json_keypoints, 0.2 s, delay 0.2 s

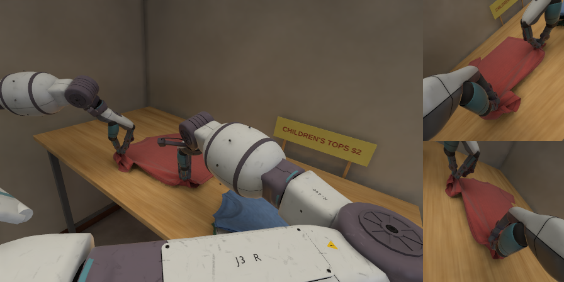R 686 -101 846, -4 -2 -100, 79 61 -5, 0, tips 21 58 150, 31 69 153, 6 63 151. L 664 181 870, -7 2 -100, -93 37 8, 0, tips 20 -52 153, 32 -60 154, 6 -64 154. Base. Camera 126 -459 1321, 81 38 -44, 47 -88 9
{"right": {"points": [691.0, -97.8, 965.8, 678.3, -106.8, 846.4, 694.1, -94.5, 845.5], "thumb": [21.4, 58.0, 149.9], "index": [31.0, 68.6, 153.5], "middle": [6.1, 63.0, 151.2]}, "left": {"points": [672.8, 178.5, 990.0, 654.8, 184.9, 871.1, 673.4, 177.5, 869.6], "thumb": [20.0, -51.5, 152.6], "index": [31.6, -60.0, 154.2], "middle": [6.1, -64.5, 154.3]}, "base": [0.0, 0.0, 0.000]}

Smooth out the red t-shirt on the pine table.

{"right": {"thumb": [24.6, 74.6, 142.7], "index": [29.0, 52.6, 147.5], "middle": [6.3, 60.6, 149.9]}, "left": {"points": [672.8, 178.5, 990.0, 654.6, 185.0, 871.1, 673.5, 177.5, 869.6], "thumb": [24.5, -77.9, 141.4], "index": [28.2, -41.3, 145.2], "middle": [6.7, -55.8, 149.6]}, "base": [0.2, -0.2, 0.000]}
